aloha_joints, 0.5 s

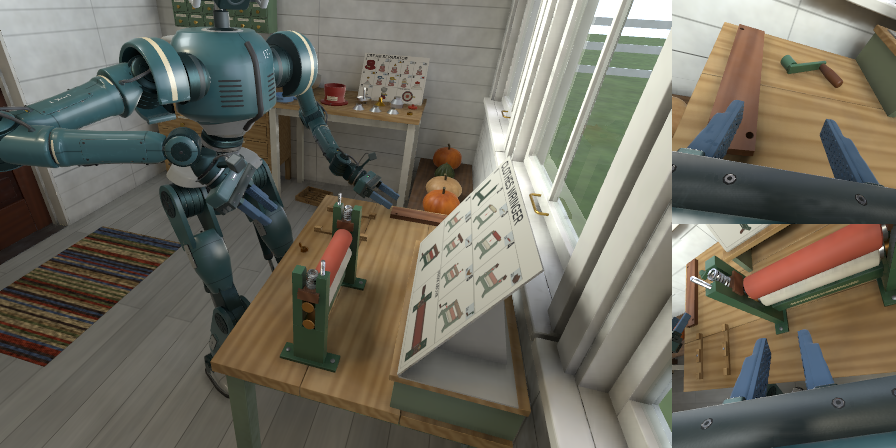R joints 38 79 -50 136 -108 43 35, 394 -189 955, 45 54 -71, 43 -83 -35, 29. L joints -31 40 -13 120 -45 -42 -90, 383 340 785, 89 22 -39, 28 -96 10, 78. Torso joints 393. Base. Camera 948 -650 1360, -54 67 -51, 76 64 4
[-0.549, 0.705, -0.233, 2.088, -0.781, -0.730, -1.567, 0.71, 0.660, 1.382, -0.873, 2.367, -1.884, 0.758, 0.616, 0.26, 0.393, 0.000, 0.000, 0.000]

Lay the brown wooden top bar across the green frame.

[-0.591, 0.721, -0.219, 2.070, -0.680, -0.875, -1.630, 0.71, 0.661, 1.381, -0.873, 2.367, -1.884, 0.760, 0.617, 0.26, 0.393, 0.000, 0.000, 0.000]
